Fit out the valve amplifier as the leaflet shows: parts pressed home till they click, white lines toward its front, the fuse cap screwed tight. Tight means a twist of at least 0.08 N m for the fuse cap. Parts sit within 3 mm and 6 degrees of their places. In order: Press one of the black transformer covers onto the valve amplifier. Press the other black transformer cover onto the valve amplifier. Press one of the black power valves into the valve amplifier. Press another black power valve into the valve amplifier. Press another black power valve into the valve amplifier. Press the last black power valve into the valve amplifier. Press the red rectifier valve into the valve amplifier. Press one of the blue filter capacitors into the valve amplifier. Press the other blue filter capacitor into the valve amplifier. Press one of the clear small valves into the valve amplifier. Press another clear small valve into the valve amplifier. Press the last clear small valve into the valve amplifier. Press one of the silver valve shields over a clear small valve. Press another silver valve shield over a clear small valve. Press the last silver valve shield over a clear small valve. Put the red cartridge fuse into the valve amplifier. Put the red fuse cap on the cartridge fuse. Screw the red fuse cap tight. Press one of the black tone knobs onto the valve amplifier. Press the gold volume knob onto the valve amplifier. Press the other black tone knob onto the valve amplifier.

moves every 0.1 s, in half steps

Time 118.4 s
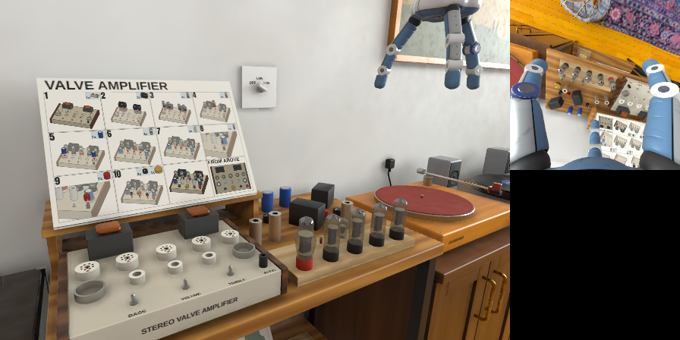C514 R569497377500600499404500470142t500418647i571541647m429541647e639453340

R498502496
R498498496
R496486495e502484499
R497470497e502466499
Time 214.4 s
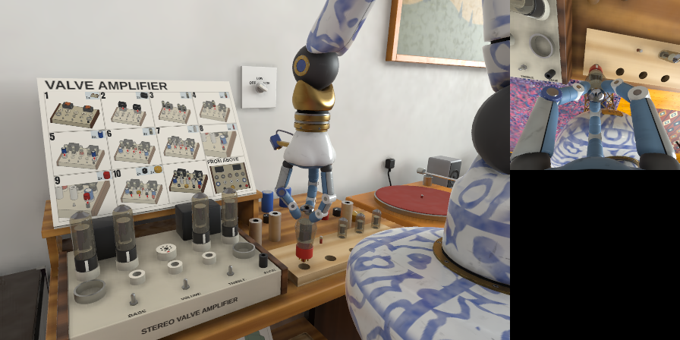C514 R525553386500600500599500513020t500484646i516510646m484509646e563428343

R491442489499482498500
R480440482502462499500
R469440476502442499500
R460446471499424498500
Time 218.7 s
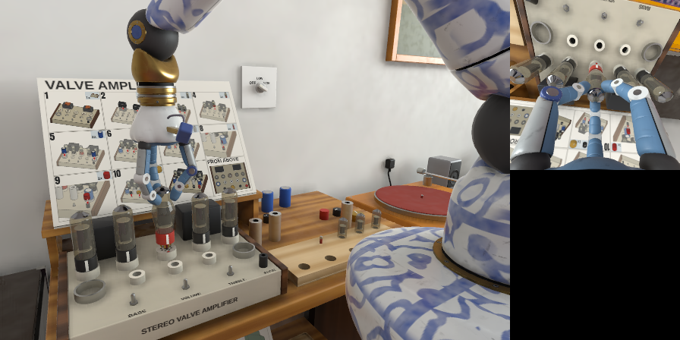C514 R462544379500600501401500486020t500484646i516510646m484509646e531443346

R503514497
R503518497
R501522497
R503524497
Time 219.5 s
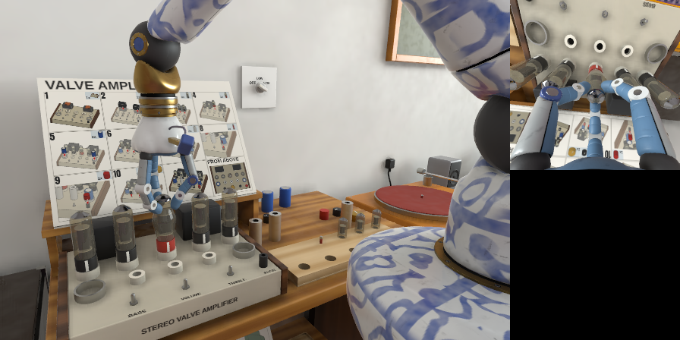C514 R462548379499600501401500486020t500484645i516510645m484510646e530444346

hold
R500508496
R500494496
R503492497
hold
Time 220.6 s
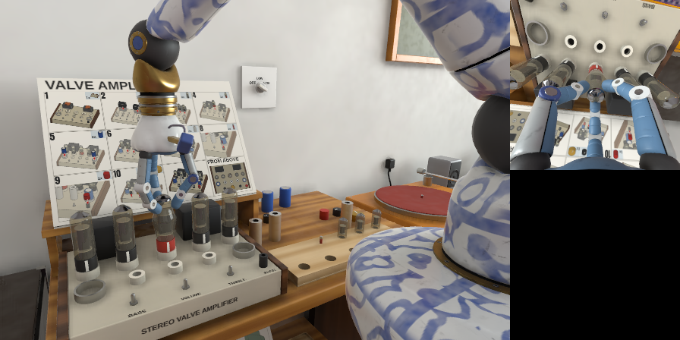C514 R462548379500600501401500486024t500481646i518511646m482510646e530444346

Rt500498500i501501500m499501500
Rt500494500i505502500m496502500
Rt500493500i506503500m495503500
R501502497i504502500
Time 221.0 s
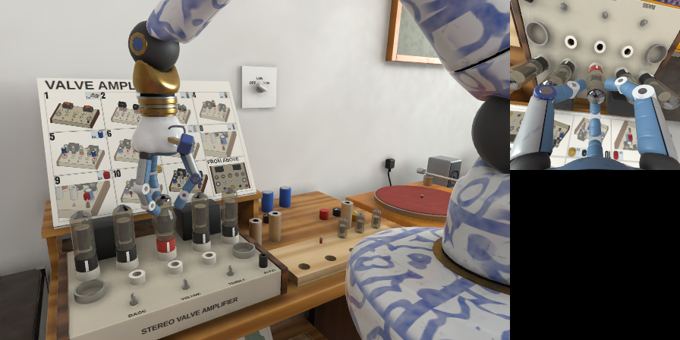C514 R462548379500600501401500486033t500476646i522512646m479512646e530444346

Ri501501500m498501500
hold
hold
R503488497
R503472497t500496500i502501500m497501500
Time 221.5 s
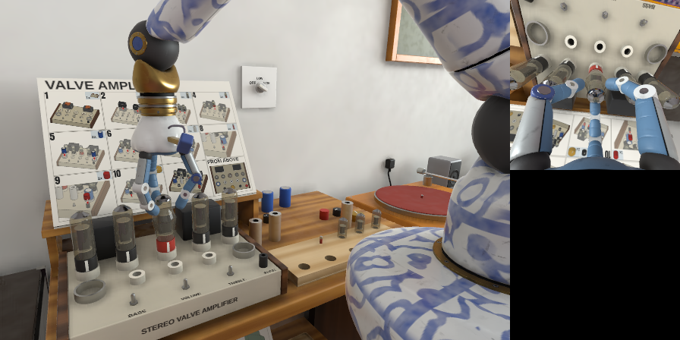C514 R462547379500600501401500486037t500474646i523513646m477513646e531444346

R503454497
R504444498
R514452507
R530470516
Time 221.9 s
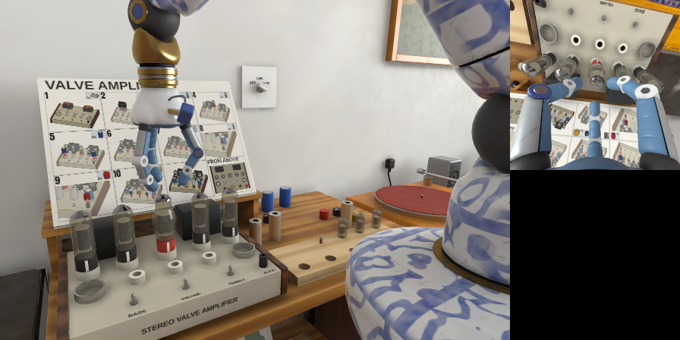C514 R463536380500600501401500486043t500470646i525514646m475514646e535440346

R552488531
R569502545
R581512553
R586516555499498498500
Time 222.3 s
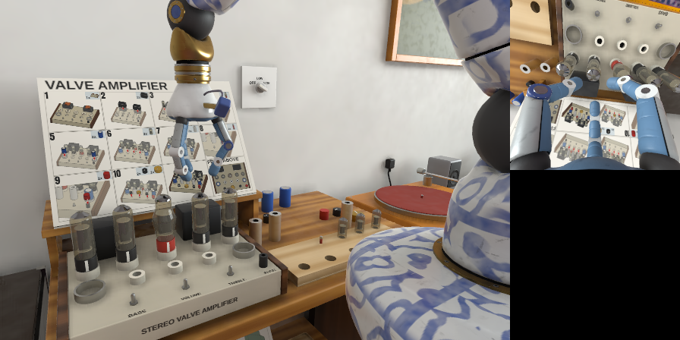C514 R475536388500600500401500486043t500470646i525514646m474514646e544436348

R586516557e504504531
R586514557
R586514555
R586516557
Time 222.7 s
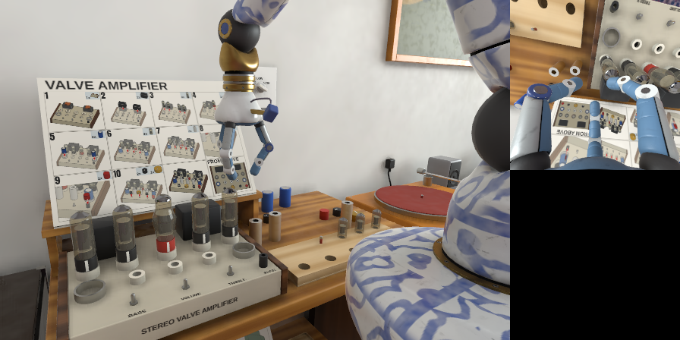C514 R496539403500600500401500485043t500470646i525514646m474514646e551433352

R585516558
R584516561502500499500
R581518564
R576520568
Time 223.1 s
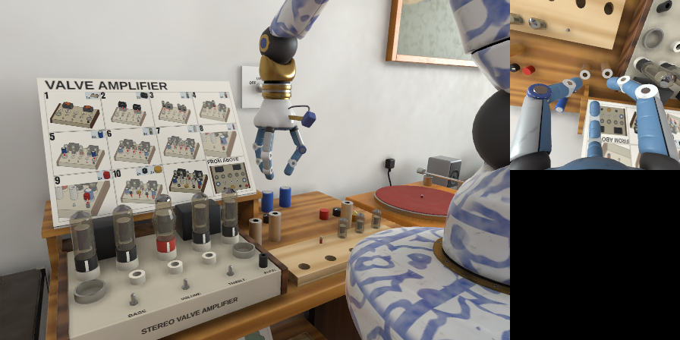C514 R512542415500600500401500484043t500470646i525514646m474514646e555433357

R569522573
R560524577502498499500
R546524579
R528526577
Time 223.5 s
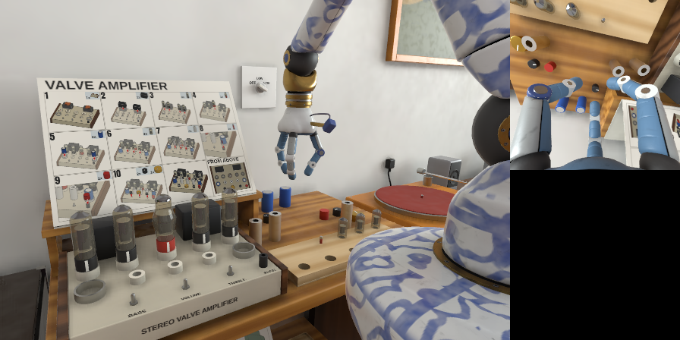C514 R526548435500600500401500484043t500470646i525514646m474514646e554437368

R507526575e455566584
R488526574
R466528575502500499500
R453530576
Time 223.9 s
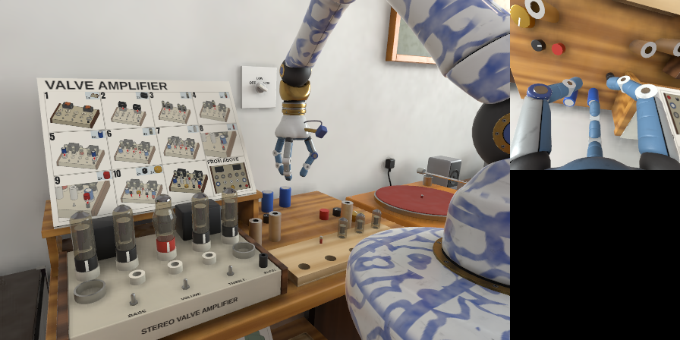C514 R524554452500600499401500484043t500470646i525514646m474514646e548448382

R447532572
R449532565
R460534549
R472536531
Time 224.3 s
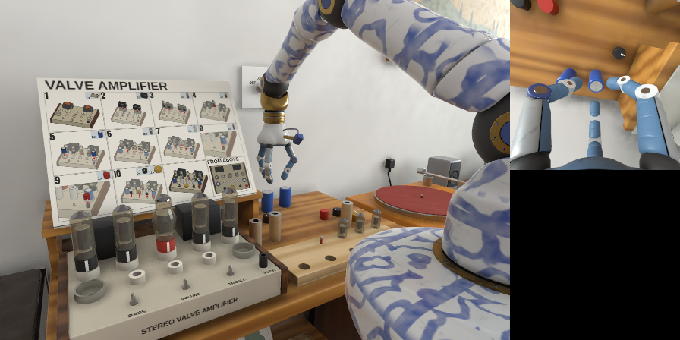C514 R514561467501600499401501483043t500470646i525514646m474514646e542463394

R484532513
R494524500
R498512496
R500506496
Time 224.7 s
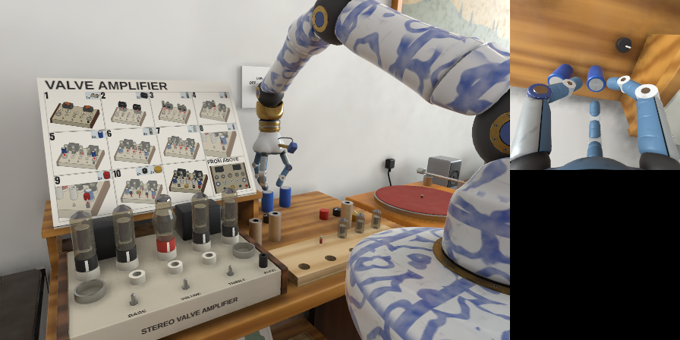C514 R511566470500600500401500484043t500470646i525514646m474514646e540468396

hold
hold
hold
R500508496
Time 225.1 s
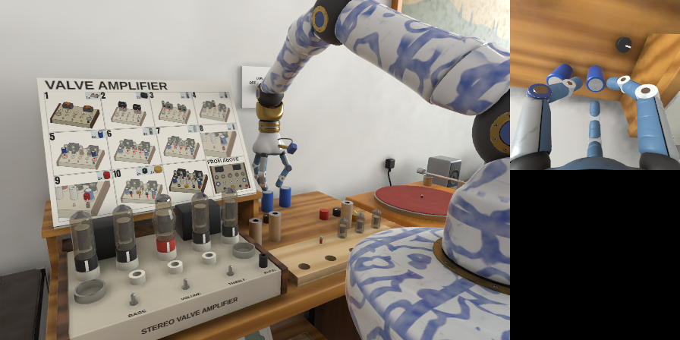C514 R511567470500600500401500484043t500470646i525514646m474514646e540468396

R500518496
R500526496
R502528495
R502526495
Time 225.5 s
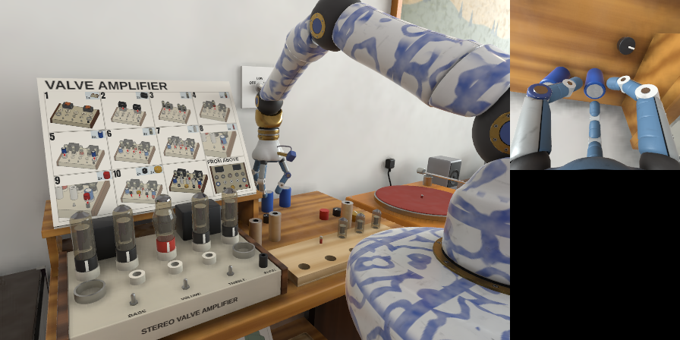C514 R511572469500600500401500484043t500470646i525514646m474514646e540470397

R503522497t500501500i499499500m502499500
R503514497t500504500i497498500m504498500
R502506495m504498500
R502502495t500504500i497498500m504498500
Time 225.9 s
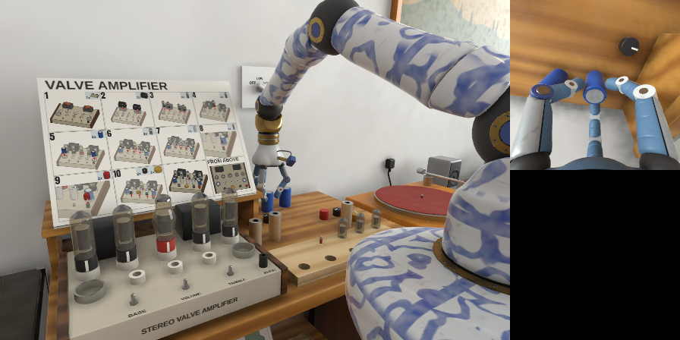C514 R511575470500600500401500484037t500473646i523513646m477513646e539472398

Rt500504500i497498500m504498500
Ri497498500m504498500
Rt500501501i497498501m501500500
Rt500504499i494497498m507496497
Rt500515493i481489490m520488489
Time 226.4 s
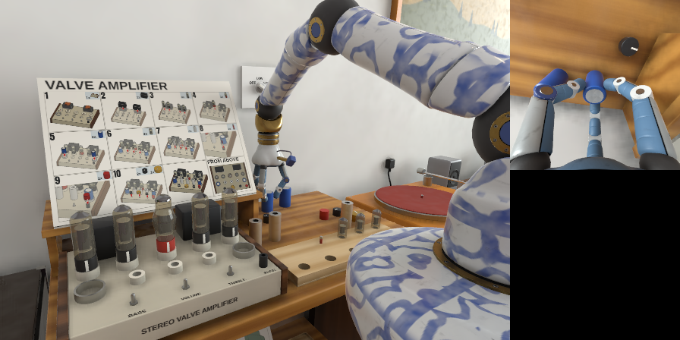C514 R511575470500600500401500484032t500476647i521512647m479512647e539472398

R503502497t500523488i472484481m529483481
Rt500518491i477487486m524487486
hold
R503502497
Rm523487487
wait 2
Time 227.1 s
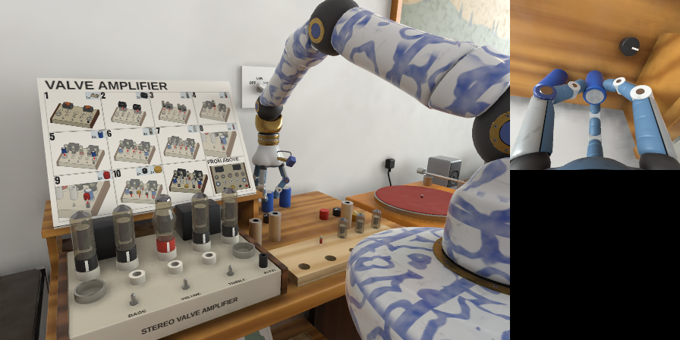C514 R511575470500600500401500484029t500477646i519511646m481511646e539472398

R503490497t500520490i475486484m526485484
R504478494t500522489i472484481m528483481
R510462487t500517492i478487487m523486487
R515448479500498500500
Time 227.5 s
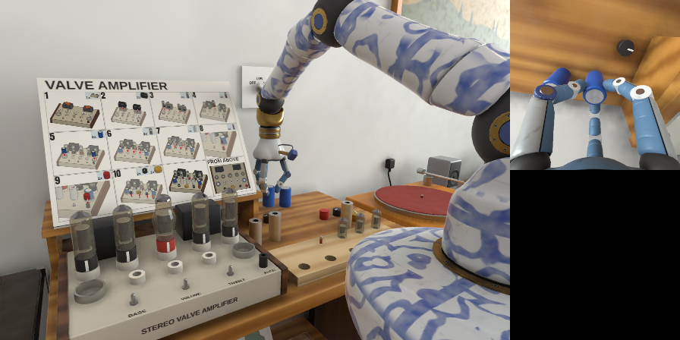C514 R512569468500600500401500483029t500477646i519511646m481511646e540469397

R524440464500496500500t500520490i475486484m526485484e502480488
R535436449500496500500t500522488i472484481m529483480e507464475
R547438435500494500500t500525486i469483478m531482477e517456469
R552444427500492500500m531482478
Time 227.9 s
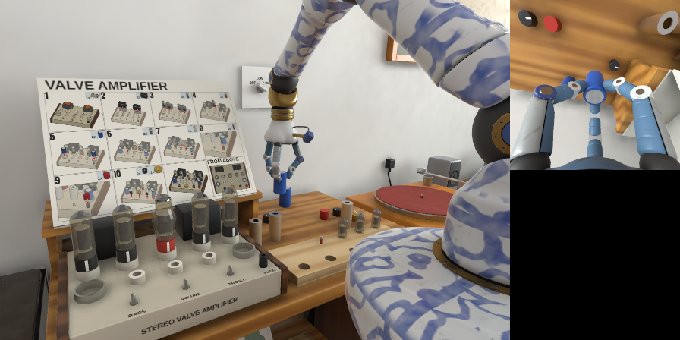C514 R520556457499600501402500479028t500478645i519511646m481511646e545453386

R548450424499490498500t500524487i470482478
R538454424499490498500
R519458421497490499500
R502460417497488499500
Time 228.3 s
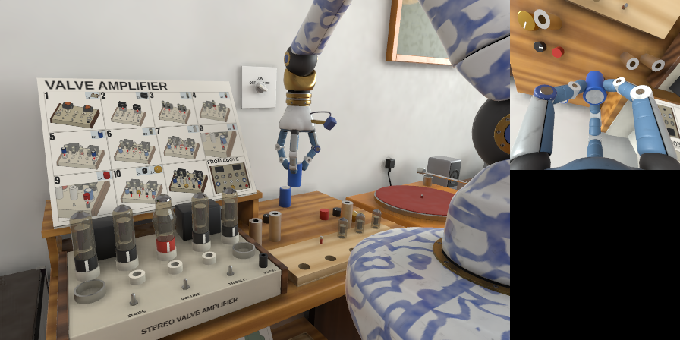C514 R526546440499600501404499471028t500478645i519511646m481511646e554440372

R481460413497488499500
R465462411499488498500
R452466411499488498500
R442468412497486499500
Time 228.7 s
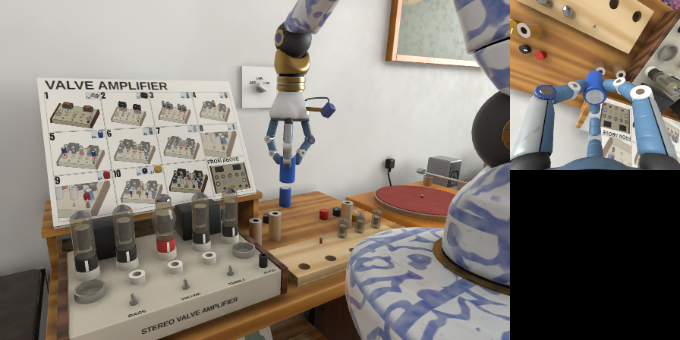C514 R518538421500600501407500462028t500478645i519511646m481511646e559432359

R434470415497486499500
R431474418500488500500
R428476421500488500500
R425476423498486501500
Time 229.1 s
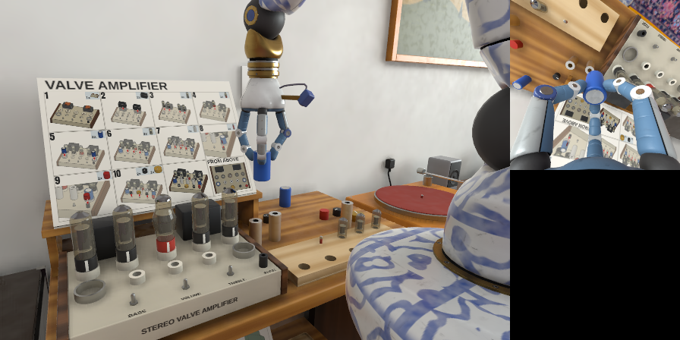C514 R503532404500600501412501453028t500478645i519511646m481511646e560430351

R424478426498486501500
R424480426498488501500e443518504
R423480428498488501500
R421480429500486500500
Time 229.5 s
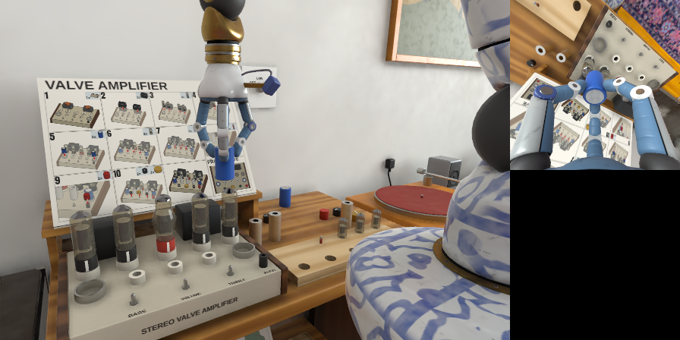C514 R485527388500600500417501445028t500478645i519511646m481511646e555431347

R421482429500486500500
R420482427498488501500
R421482429499488503500
R422482431501486502500
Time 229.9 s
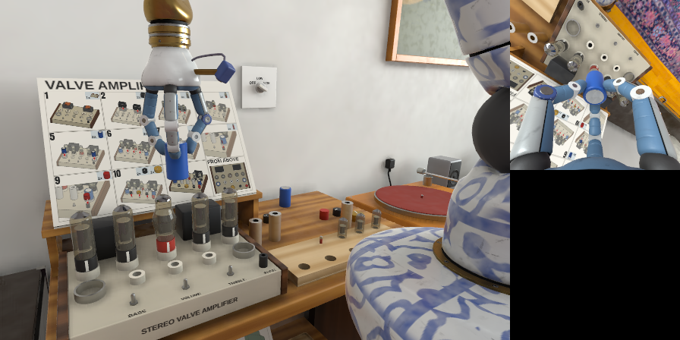C514 R467523373501600500423501436028t500478645i519511646m481511646e546434345

R423482428501488502500
R421484429498490501500
R421492429498492501500
R427504433499494503500
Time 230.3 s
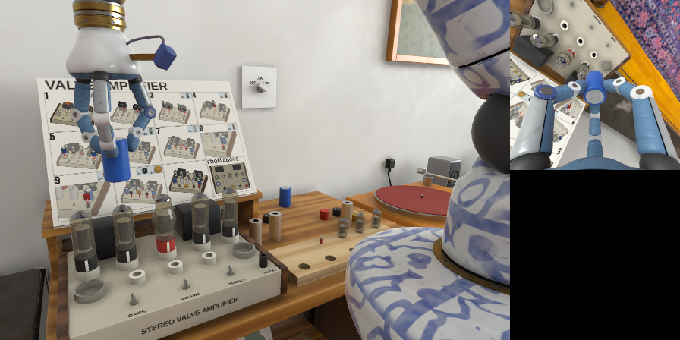C514 R450520358501600500428501431028t500478645i519511646m481511646e533441343

R443520446501496502500
R461540462501498502500
R478566479
R494584490e461538510
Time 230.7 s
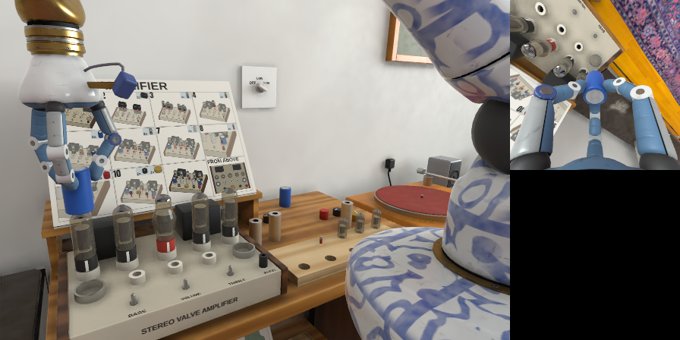C514 R442528351501600500429501430028t500478645i519511646m481511646e524449340

R500594496e463538511
R504594498
R504582498
R504566498
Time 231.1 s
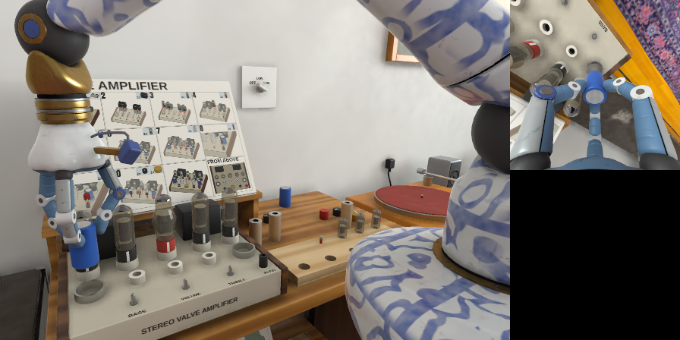C514 R441550351501600500429501430028t500478645i519511646m481511646e519454340

R504546498
R504528498
R503516497
R503510497
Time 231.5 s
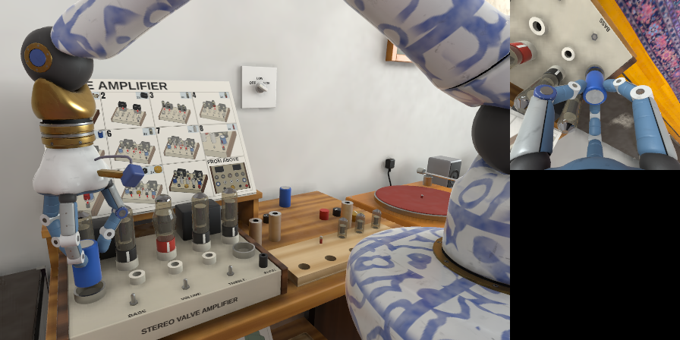C514 R442556351500600500429500430028t500478645i519511646m481511646e517456340

hold
R501502497
R501502497
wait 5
R503500497
hold
hold
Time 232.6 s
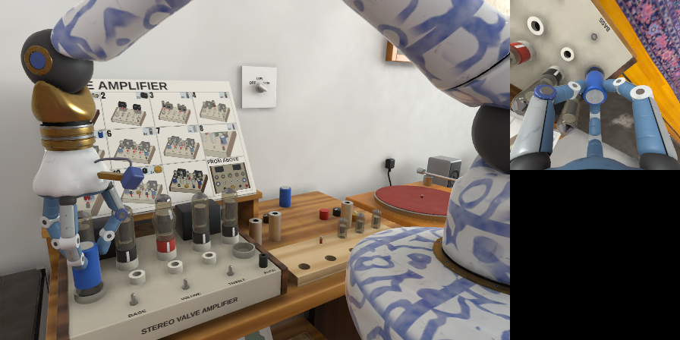C514 R441556351500600500429500430028t500478645i519511646m481511646e517456340

R506504498501500502500
R506506498
R505508496501500502500
R503510497
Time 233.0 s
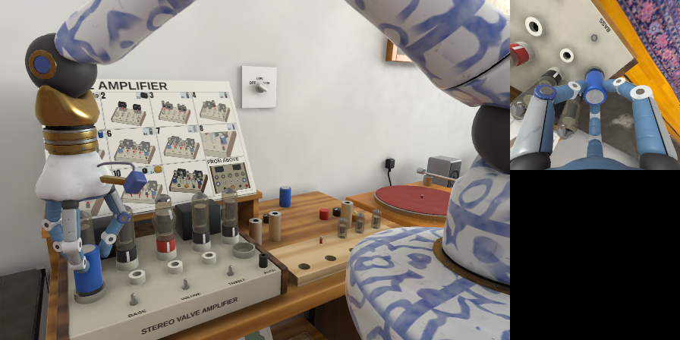C514 R442558351499600501429500430028t500478645i519511646m481511646e517456340

R503510497
R501512497
R501516497
R503520497
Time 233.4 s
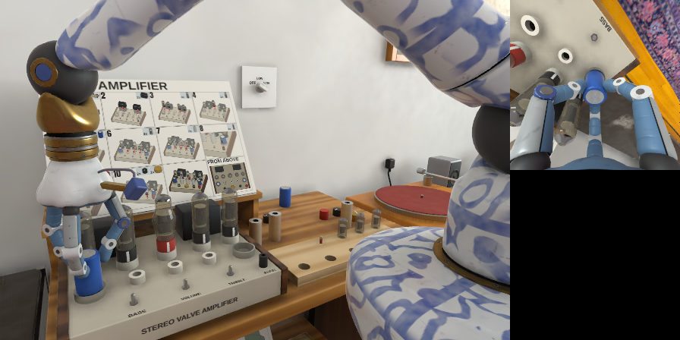C514 R442560351499600501429500430028t500478645i519511645m481511646e517457340

R503524497
R503524497
R503524497
R503518497m531483479
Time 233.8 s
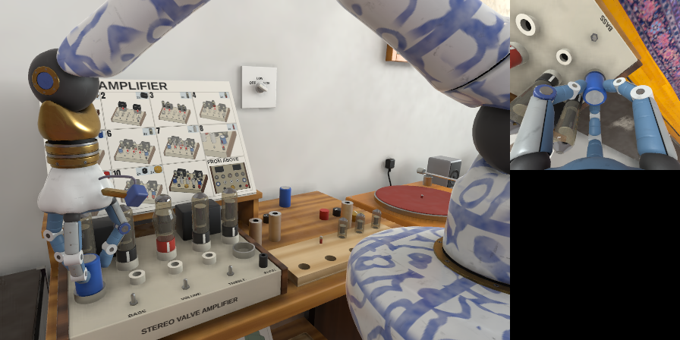C514 R442561351498600501428499430028t500478645i519511645m481511645e516457340

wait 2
R503506497
R503496497
R505496496i470483479m531482478
R505496496
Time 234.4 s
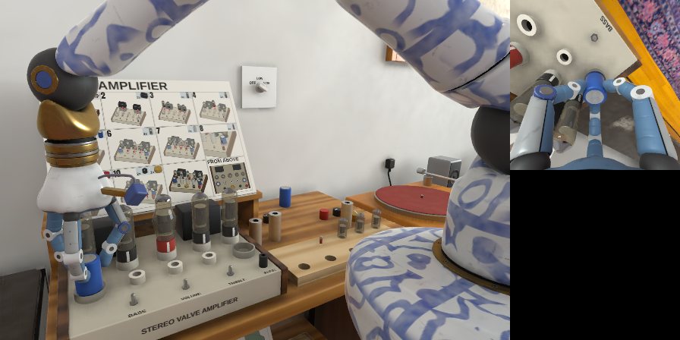C514 R442561351499600501428500430028t500478645i519511645m481511646e516457340

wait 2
R503500497t500513495i484490492m518490491
R503504497t500501500i499500500m501500500
Rt500499500i501500500m499500500
Rt500499500i501501500m499501500
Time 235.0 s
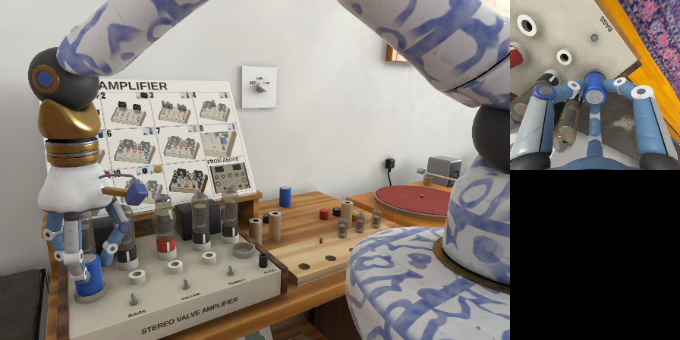C514 R442561351499600501429500430031t500477646i520512646m480511646e516457340

Rt500498500i501501500m499501500
Ri501501500m499501500
R503502497t500498499
R503488497
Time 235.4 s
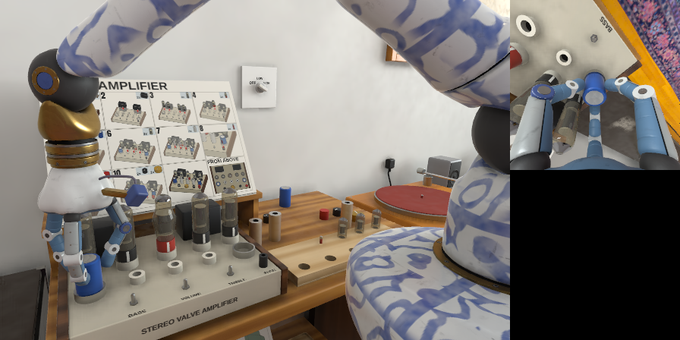C514 R442561351499600501429500430035t500474646i521513646m478513646e516457340

R501470497t500501500
R501446497t500501500
R504428498t500499501i502501500m498501500
R512422502t500497501i503501500m497502500
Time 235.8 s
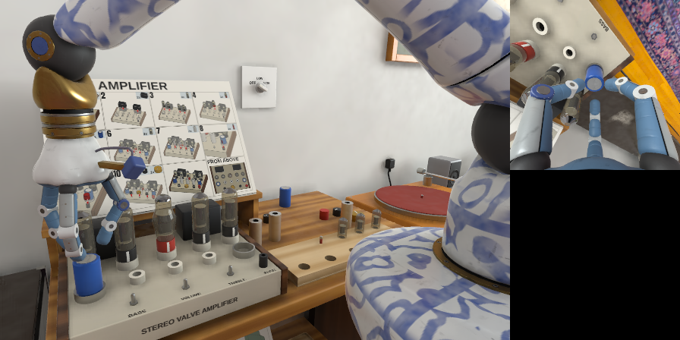C514 R442552351499600501429499430035t500475645i522513646m478513646e520453340

R522428511
R541442526t500498501i502501501
R563458543e534474525
R579474554t500499500
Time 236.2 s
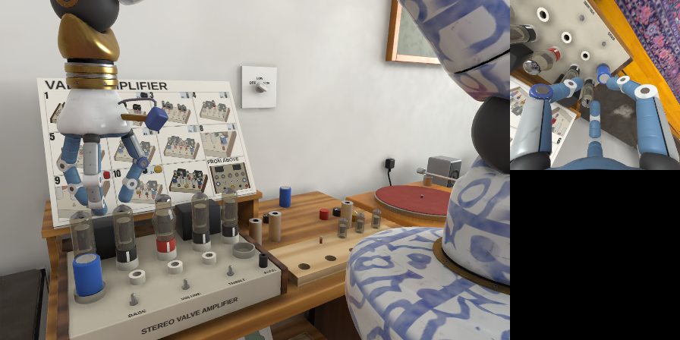C514 R450537357498600501429499430042t500471647i525514647m475515646e530444342

R586488557t500499500i501500500
R591498562
R589500563
R588500565
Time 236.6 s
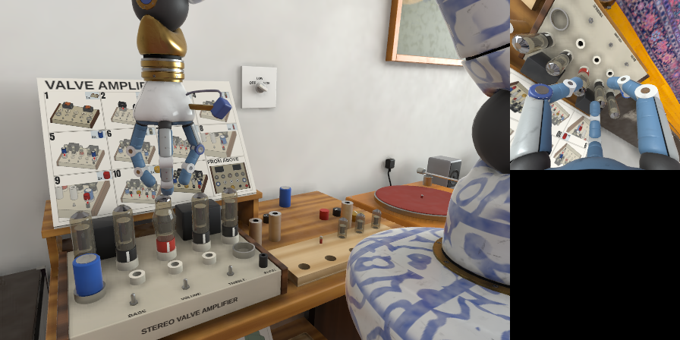C514 R467535369498600500429499430043t500471646i525514647m475515646e544436346

R585502569
R580502573501500497500
R575500577
R571500583
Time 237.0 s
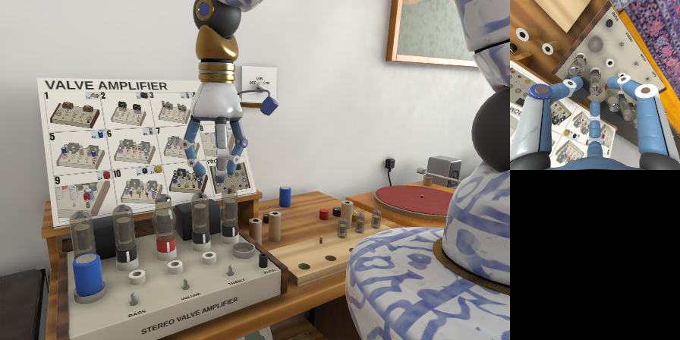C514 R484535385498600500429499430043t500471646i526514647m475515646e553432349

R566500587501500497500
R560500588
R555500590
R552502595e468528559
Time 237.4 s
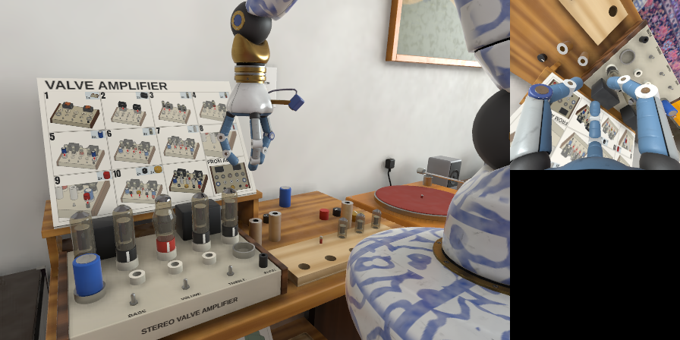C514 R499535408499600500429499430043t500471646i526514647m475515646e556432355

R549502597e464532565
R544500596
R541500598502500499500
R539500601
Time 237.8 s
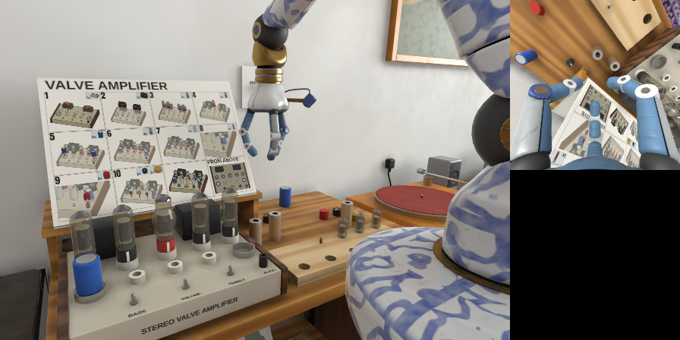C514 R509535431499600499429499430043t500471646i526514647m475515646e554436365

R537500599
R537500599
R535502600502500499500
R535502600
